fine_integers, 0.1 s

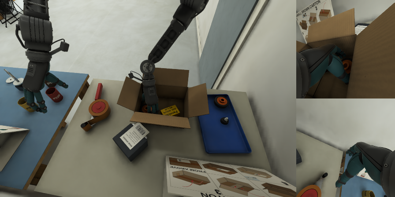R 286 -372 1083, 1 0 -100, 88 -48 1, 96, tips 15 -12 123, 21 106 124, 4 106 125, -13 107 122. L 242 -33 843, 6 -20 -98, -97 -24 -1, 92, tips 15 7 125, 21 -101 125, 4 -100 125, -13 -98 122. Base. Camera 636 -54 1482, -58 5 -81, 14 99 -4
28577,-37164,108278,26958,16074,211,9600,1495,-1203,12306,2111,10565,12424,395,10633,12532,-1255,10669,12162,24235,-3329,84349,23694,-18491,2601,9225,1534,658,12464,2117,-10100,12546,415,-10034,12512,-1277,-9791,12196,0,0,0

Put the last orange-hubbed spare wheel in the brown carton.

28528,-37158,108262,26960,16076,209,9600,1492,-1200,12307,2113,10562,12425,393,10631,12533,-1256,10666,12164,24150,-3215,88249,23698,-18481,2591,9253,1537,667,12483,2110,-10078,12539,419,-10031,12502,-1273,-10076,12177,-2,-14,1
